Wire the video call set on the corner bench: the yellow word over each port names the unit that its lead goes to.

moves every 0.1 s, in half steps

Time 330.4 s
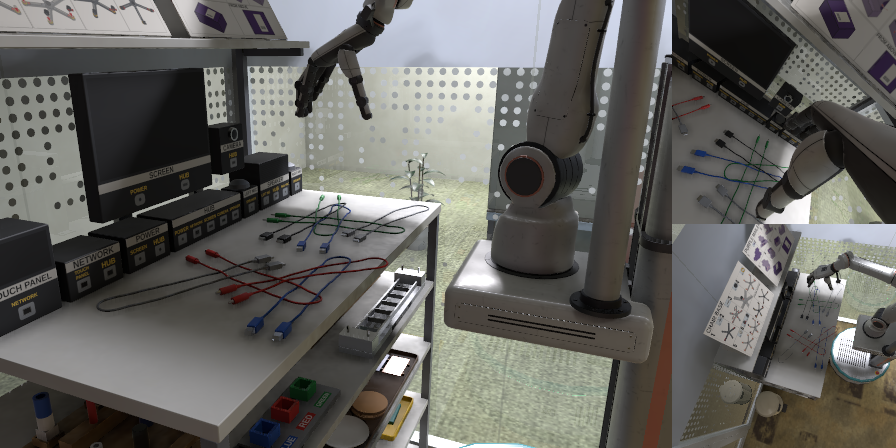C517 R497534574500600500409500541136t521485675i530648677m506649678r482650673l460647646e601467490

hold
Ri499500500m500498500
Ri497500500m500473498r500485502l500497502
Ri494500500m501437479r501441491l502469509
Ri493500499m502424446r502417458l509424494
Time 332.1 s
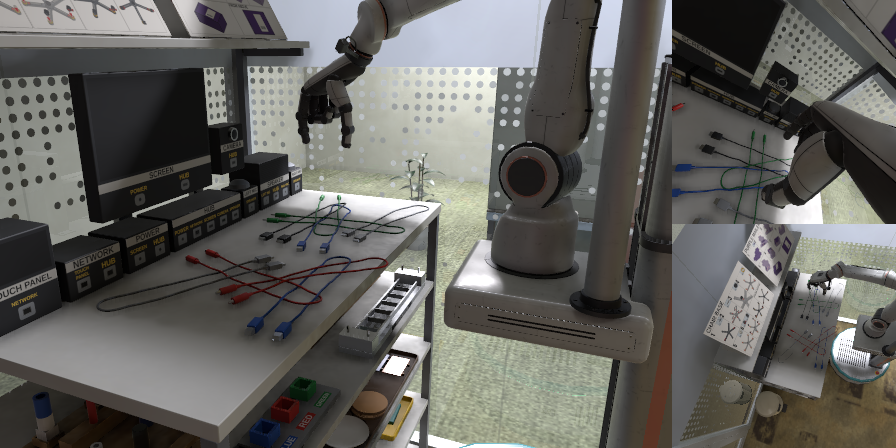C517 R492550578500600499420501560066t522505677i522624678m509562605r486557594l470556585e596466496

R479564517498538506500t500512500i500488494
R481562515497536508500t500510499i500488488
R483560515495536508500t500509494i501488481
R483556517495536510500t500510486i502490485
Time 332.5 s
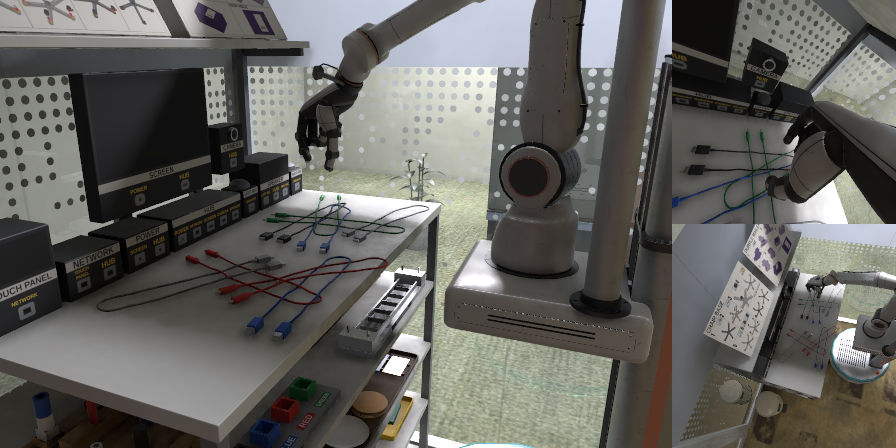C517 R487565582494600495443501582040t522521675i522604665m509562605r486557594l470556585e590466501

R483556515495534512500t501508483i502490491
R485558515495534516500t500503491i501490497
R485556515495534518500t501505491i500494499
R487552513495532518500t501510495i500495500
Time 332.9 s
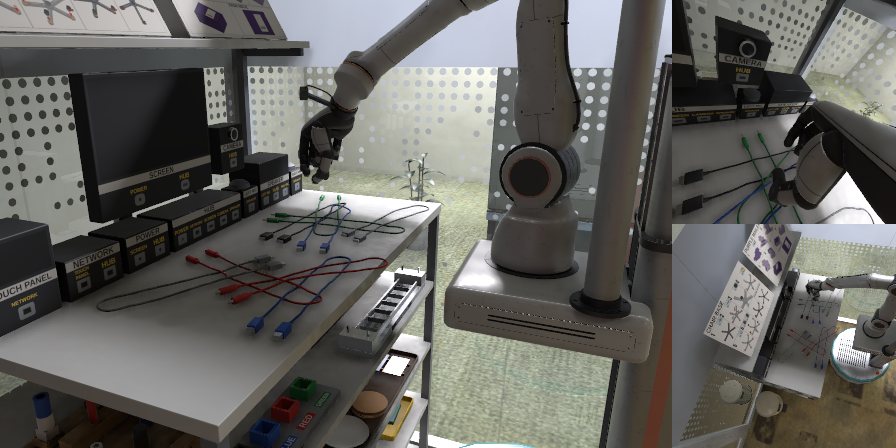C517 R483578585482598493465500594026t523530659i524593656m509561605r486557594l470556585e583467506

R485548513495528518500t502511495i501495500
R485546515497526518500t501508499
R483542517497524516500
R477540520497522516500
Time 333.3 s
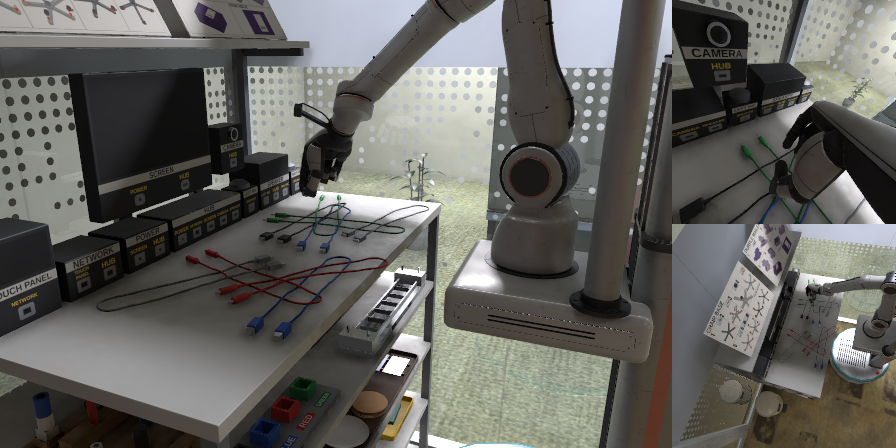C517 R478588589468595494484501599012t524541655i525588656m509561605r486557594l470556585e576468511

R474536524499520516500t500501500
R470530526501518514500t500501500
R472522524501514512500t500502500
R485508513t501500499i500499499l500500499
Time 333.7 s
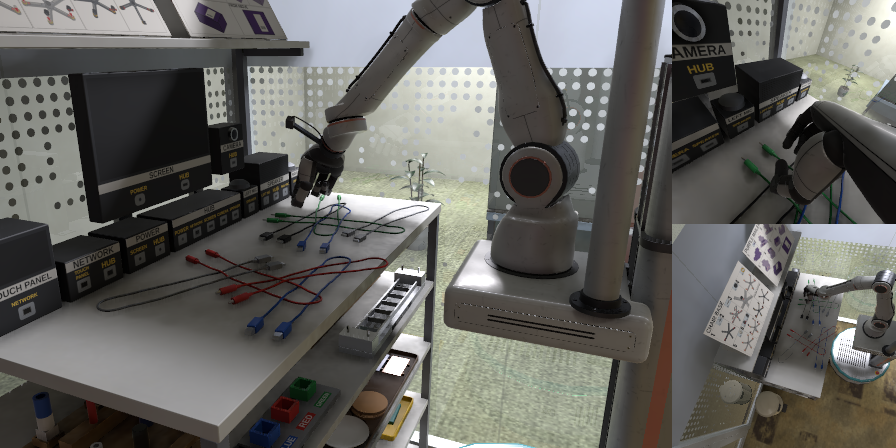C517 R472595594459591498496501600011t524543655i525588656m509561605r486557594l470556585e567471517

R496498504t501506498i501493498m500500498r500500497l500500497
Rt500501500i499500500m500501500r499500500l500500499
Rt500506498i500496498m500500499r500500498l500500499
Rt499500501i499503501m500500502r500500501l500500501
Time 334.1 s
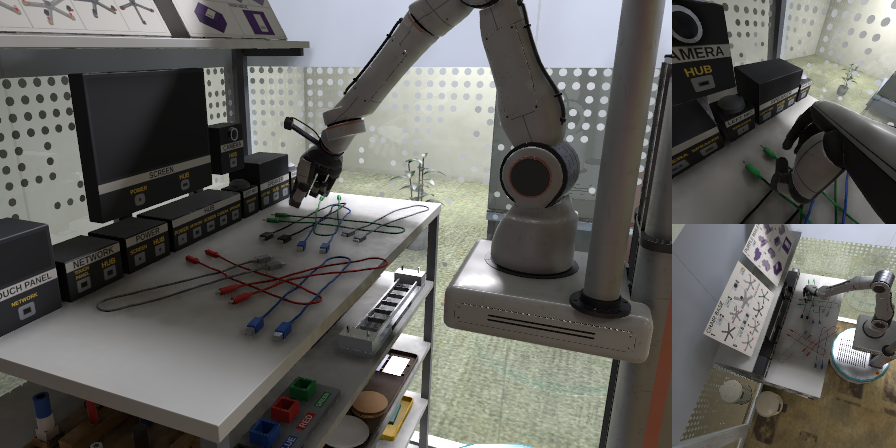C517 R470595595458591499497500600006t525546654i525586655m509562604r486557593l469556584e566471517

Rr500500501
R504498500t500498501l501500501
R504496500
hold
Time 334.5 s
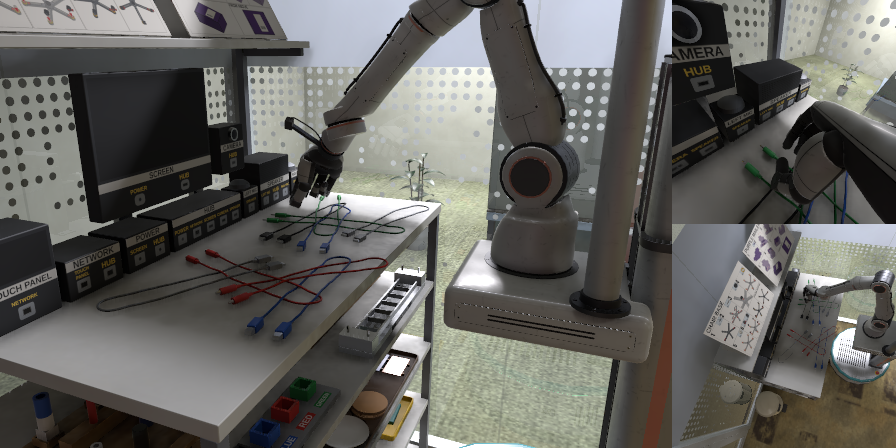C517 R471595595458591499497500600007t524546654i525587656m509561606r486557594l470556584e567471517

hold
hold
R484510505
R469520510500502500500
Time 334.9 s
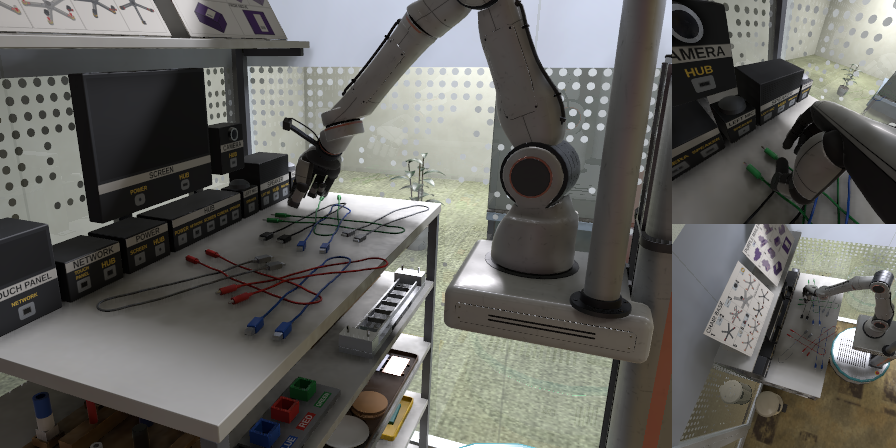C517 R470595595457590499497500600007t524546654i525587656m509561606r486557594l470556584e565472518

R468532508
R478536506
R490534503
R498524500
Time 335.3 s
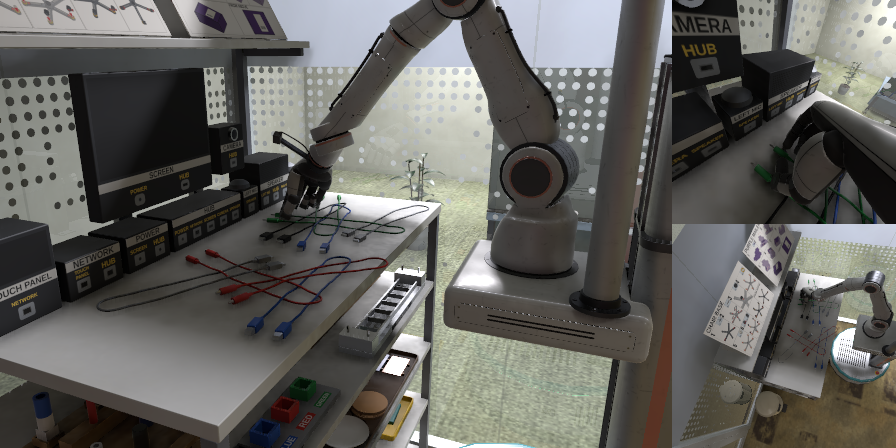C517 R464604597458591499498500600007t524546654i525587656m509561606r486557594l470556584e558476522

R502510500
R504502500
hold
hold
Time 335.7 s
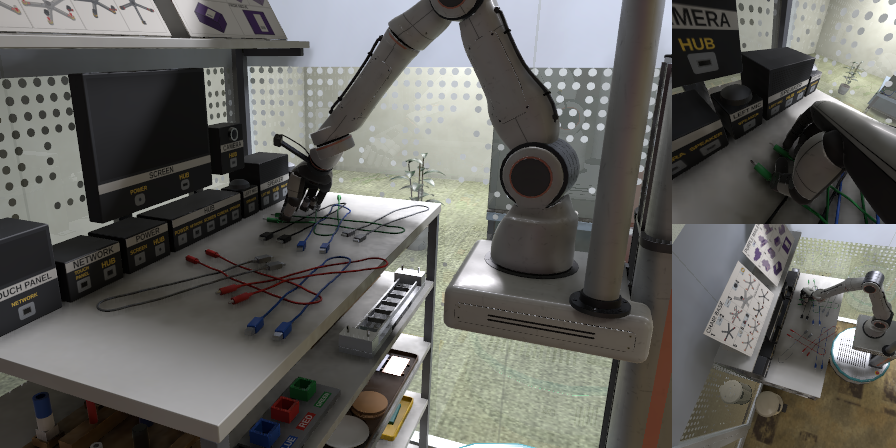C517 R464605597458591499498500600007t525546654i525587656m509561606r486557594l470556584e557476523

Rt499504501i500498501
Rt499506501i500496501
Ri501495500
Rt500504500i501495500
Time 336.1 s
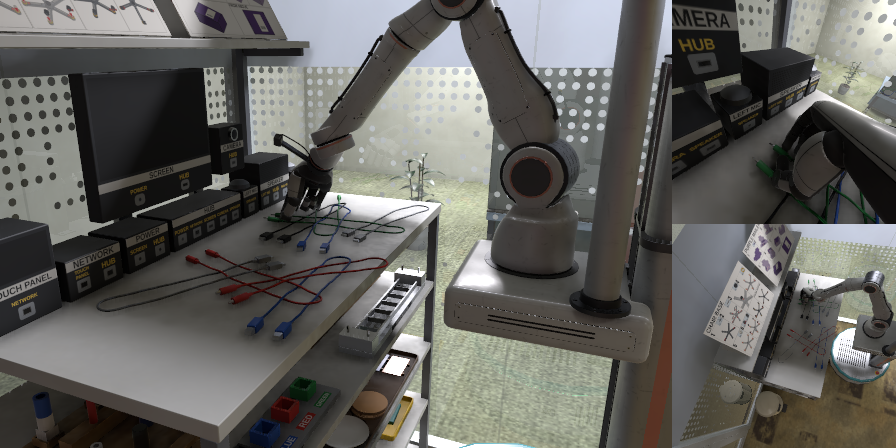C517 R464605597458591499498500600001t524550655i525584657m509561605r486557594l470556584e557476523

Ri501495500
Rt500503500i500498500
Rt500504497i500495497m500500498r500500499l500500499
Rt501510495i502489494m500500496r500500496l500500496
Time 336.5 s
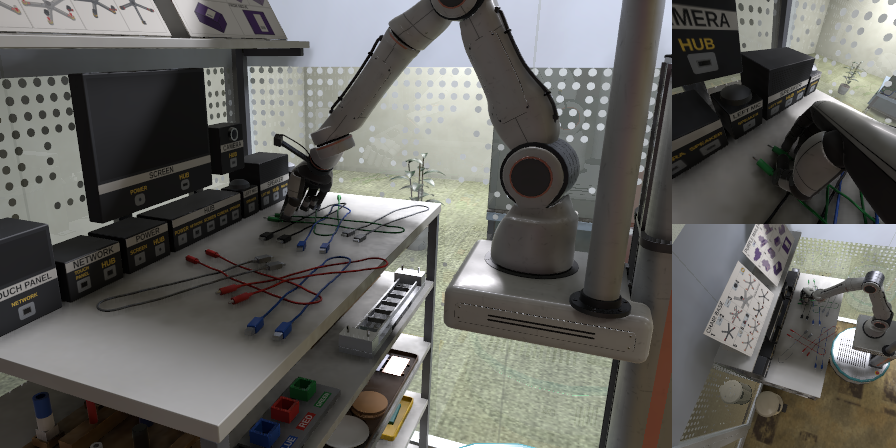C517 R464605597458591499498500600000t525553654i526581656m509561604r486557593l470556584e557476523

R500498500t502514493i503485492m500500495l501500496
R500484500t501509496i502490495m500500495r500500496l501501496
R500470504500502500500t500505498i500495498m500500495r500500496l501501496
R501456514500510502500t501505498m500500496r500500496
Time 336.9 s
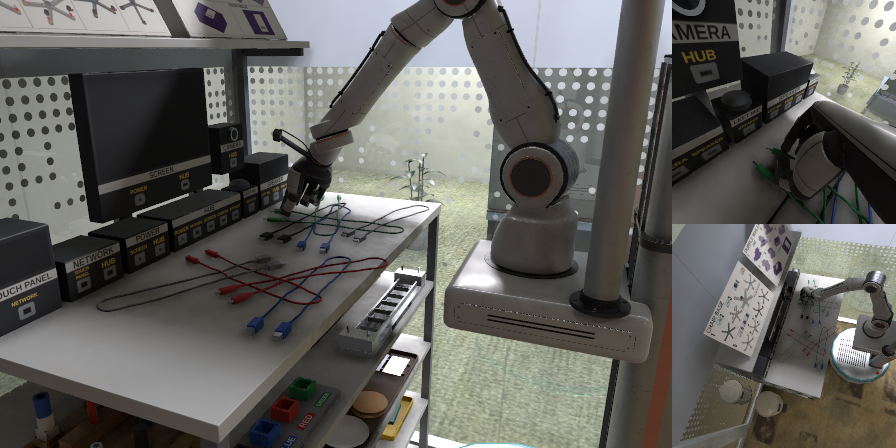C517 R464601598458591500500500600000t524553654i526579656m509561598r486557587l470557578e558475522

R502452524500518502500t501506498i501494497m500500496r500501496l500501497
R498462536500526502500m500500496r500501496l500501497
R499484546500530502500t501508496i501492496m500500496r500501496l500501497
R496502552502530502500t502509495i502491495m500501496r500501496l500501497
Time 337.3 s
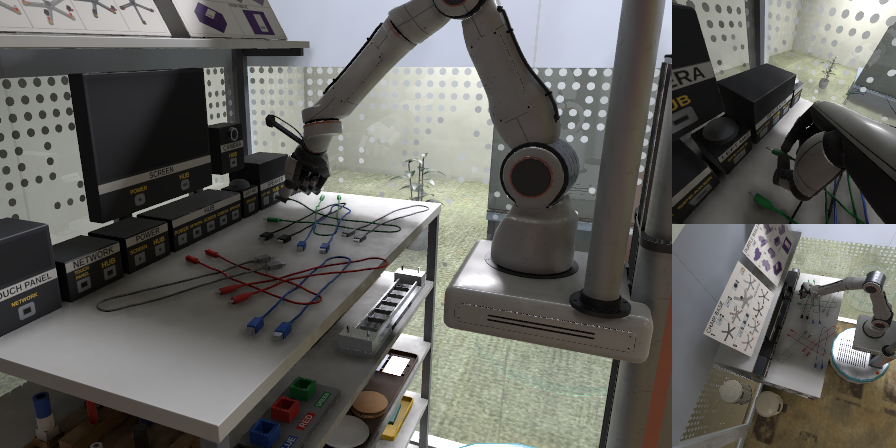C517 R464595607457590508520501598000t524553654i526579656m509562593r486558582l470558574e558476522

R492512553502528502500t502510495i502489494m500501497r499501497
R487520539502520502500t502512494i503488493m500502498r499502498l500501498
R486522523502510502500t502513494i503487493m500502498
R493514509r500502499
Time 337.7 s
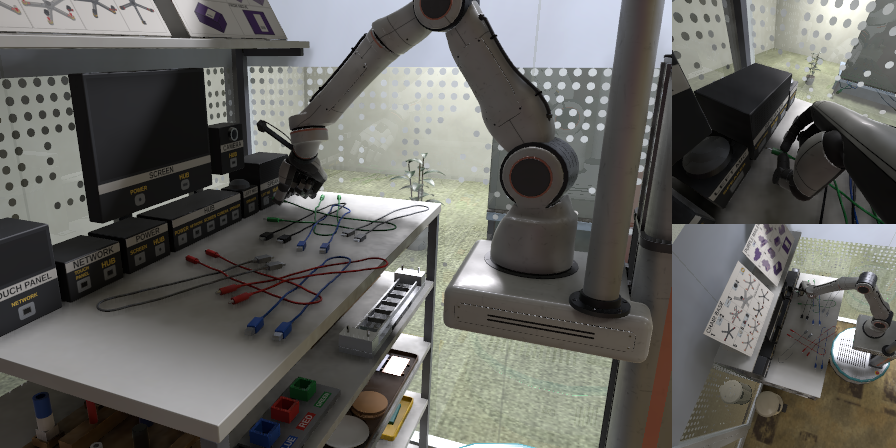C517 R461599614457589514531500595000t525554654i528579656m509564590r486559580l469559572e551481527

Rt501509496i500490495r500502499
R502498500t500505497i498494497
hold
hold
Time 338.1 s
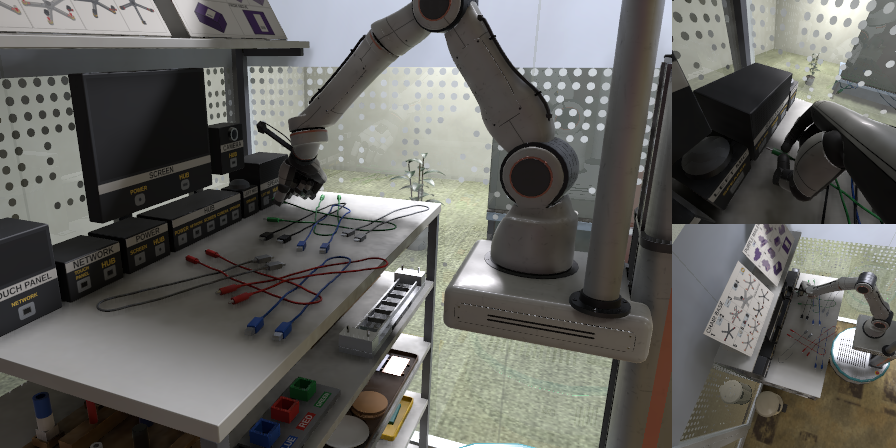C517 R461600615457589514531500595000t524553654i526579656m509564589r486561579l469559572e550481527

R496502504498510494500
R493506509495518486500
R490506505495512488500t501506497
R492502503498504496500t501508497i501492496
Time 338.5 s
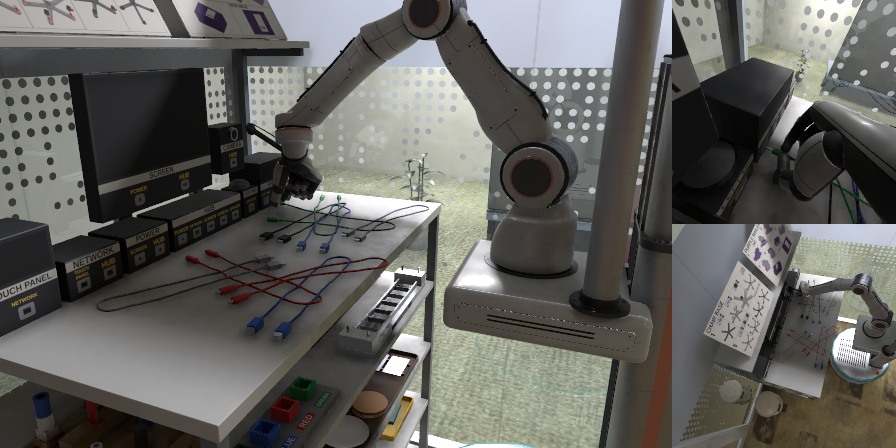C517 R460601616464592515539500592000t524553654i526579656m509564589r486561579l469559572e546484528

R492496505t502510496i502491495
R490496505t501506498i501495497
hold
R496496500t501506497i501494496
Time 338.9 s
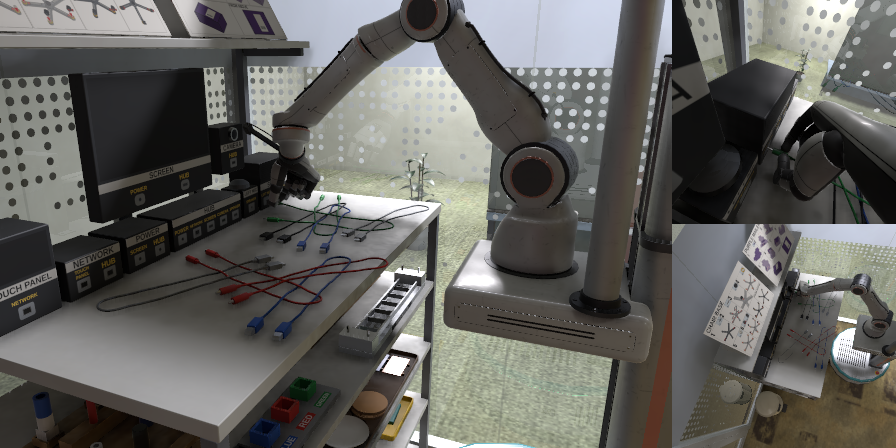C517 R458601617464592515539500592000t524553654i526579656m509564589r486561579l469559572e544485529

Rt502508497i502492496
Rt502509496i502491495
Rt502510495i502489494
R496496500500502500500t503517491i503483490m500499501r500500501l501500501
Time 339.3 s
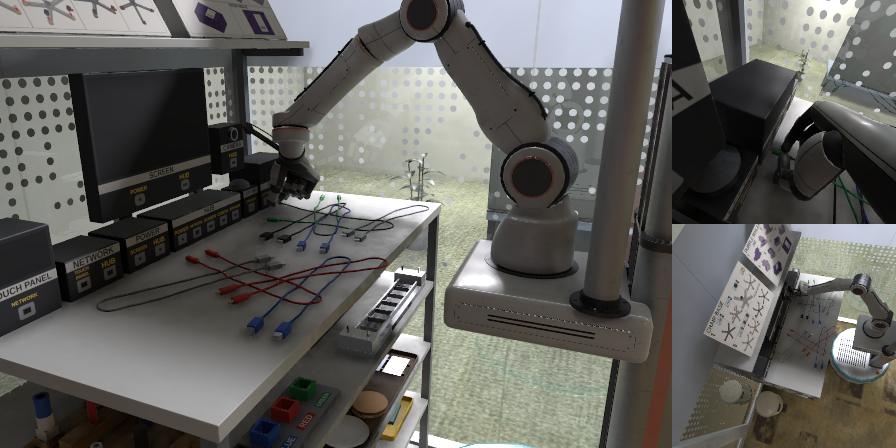C517 R458601617464592515539500592000t524554654i526579656m509564589r486561579l469559572e544485529

R490494503500506500500t504526485i505475484
R486496503503508508500t505526484i505474482
R486502501507510518500t506527484i504473481r499501499
R490502501t507527484i505473481m500501499
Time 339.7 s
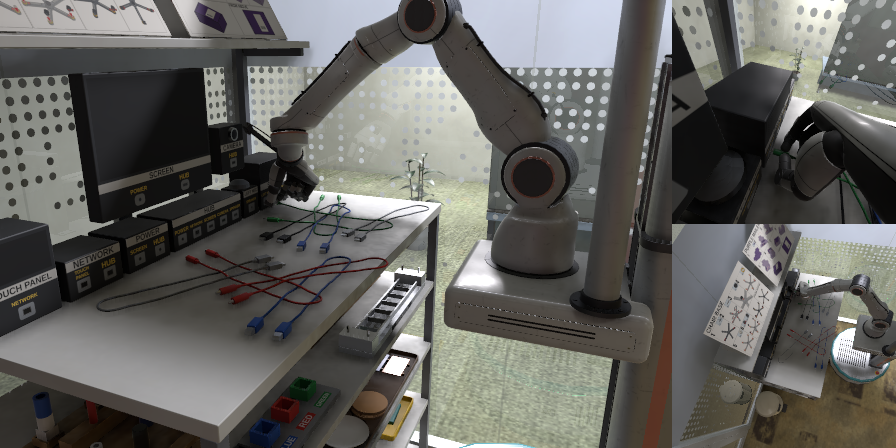C517 R457601617459589520545501589000t522554654i527579657m509563590r486561580l469559573e543486529

R488494503498502494500l500500499
R486490505493502484500
R486492505495500488500
R486494505
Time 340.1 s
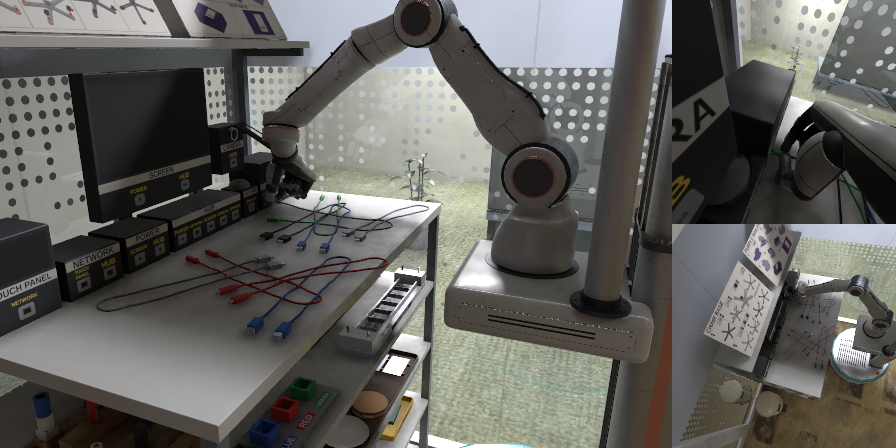C517 R457601617466592517547501588000t522554654i526579657m509564589r485561579l469559572e541488529

R486496505
R486496505502498502500
R484496505
hold
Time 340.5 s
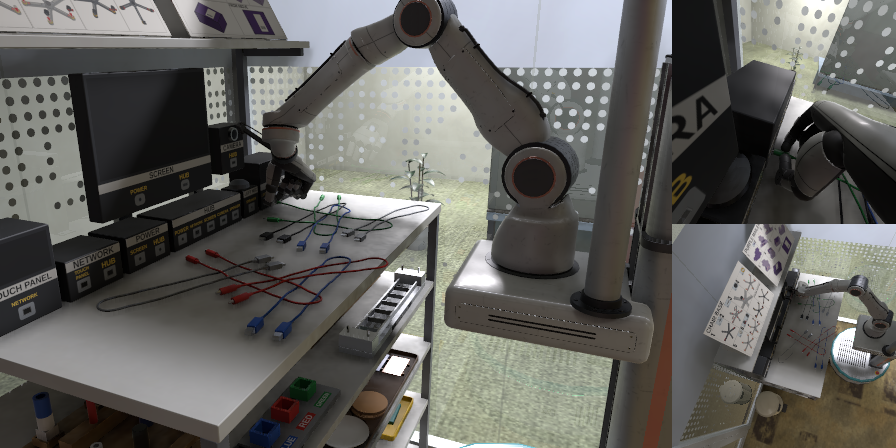C517 R456601617466592518546500589000t521554654i526579657m509564589r485561579l469559572e541488529

hold
hold
hold
R494496502500500502500
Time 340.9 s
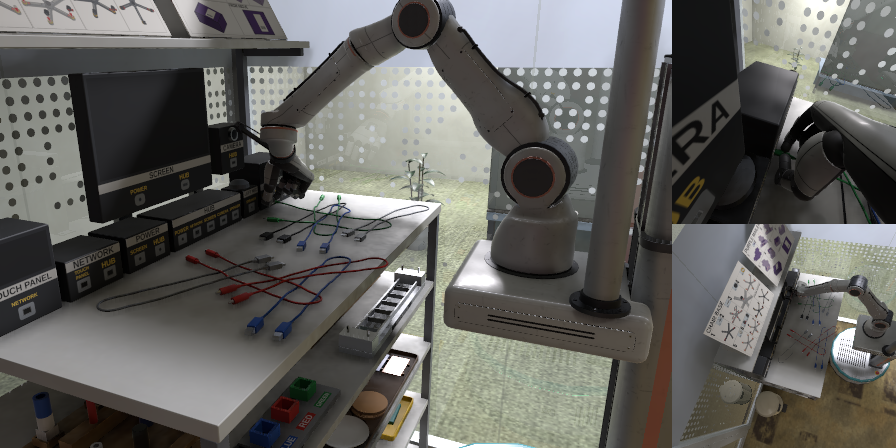C517 R455601618466592518546500589000t522554654i526579657m509564589r485561579l469559572e541488529

hold
hold
R498498500t503515493i502485492
R502498500t500501500i500499500
Rt500499500i500501500
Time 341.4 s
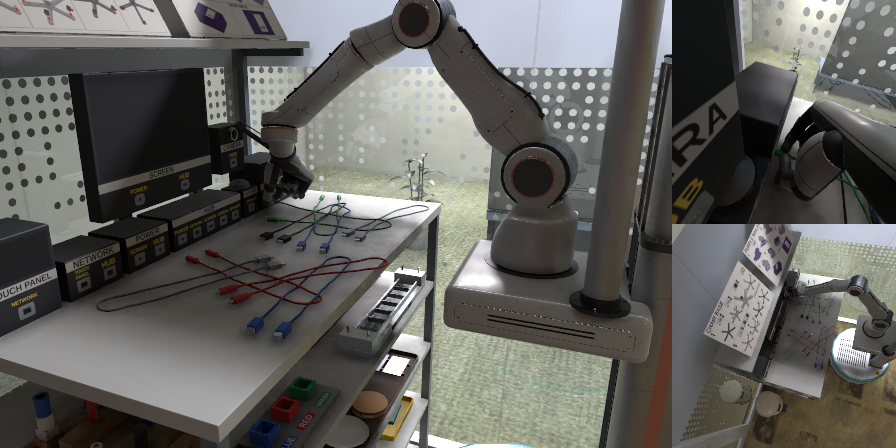C517 R455600618465592518546500589000t521554654i526579657m509564589r485561579l469559572e541488529

R504496500t500498500i500502500
R512482495t500498500i500502500
R523466490t500497500i500503500
R547450485500498502500t501494500i499507500m500498506r500497504l501498504
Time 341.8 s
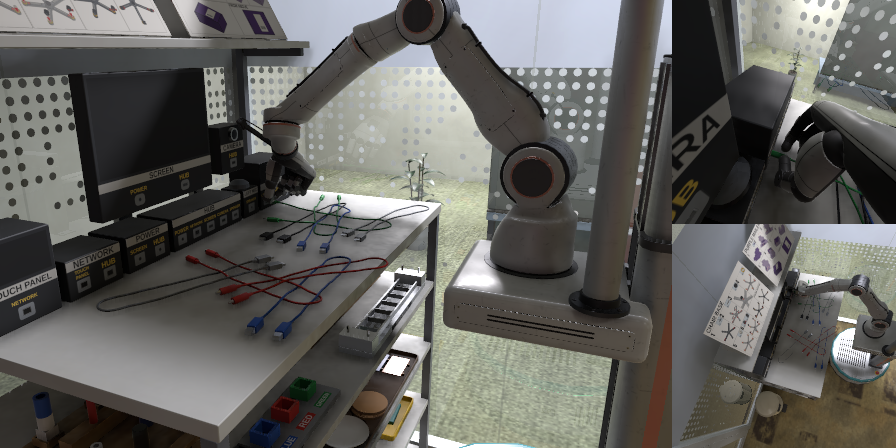C517 R457597617465592518546500589000t521551654i526582657m509564589r485561579l469559572e544485528

R569444485500494502500t502495500m500497510r501496505
R576430495502492504500t502497500m500497511r500497509l501497508
R569422507502490506500t502499500m500500509r500499507l500499505
R557426512502490506500m500500503r500499505l500499503
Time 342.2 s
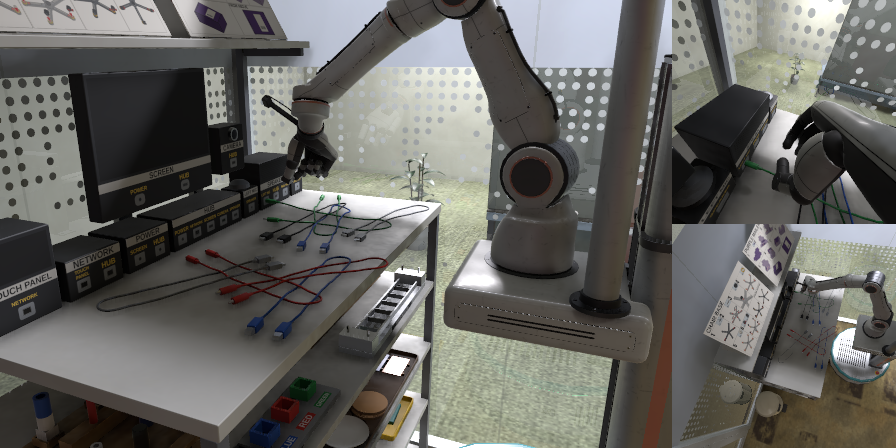C517 R471583616461590518541500591007t523546654i525588657m509561601r486557588l469556580e560474521

R545440511m500500503r500500503l501500502
R526466506500498500500m500501503r500500503l501500502
Rm500501503r500500503l501500502
R500500500500500500500l500500503
